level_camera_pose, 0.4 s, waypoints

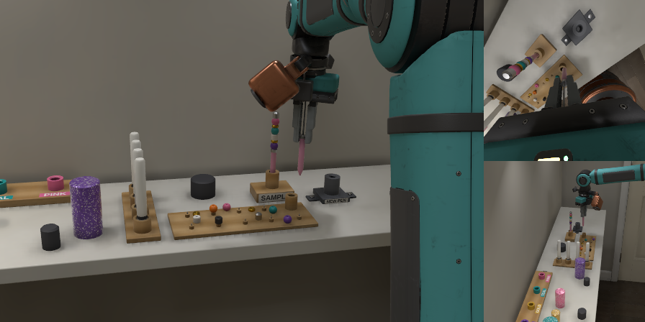R 123 343 1081, -3 100 -2, 96 2 -29, 11. Camera 1256, 1 34 94, 100 -2 0
R531586520497600498596502471011

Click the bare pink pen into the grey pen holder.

R545583533500600499580500440000
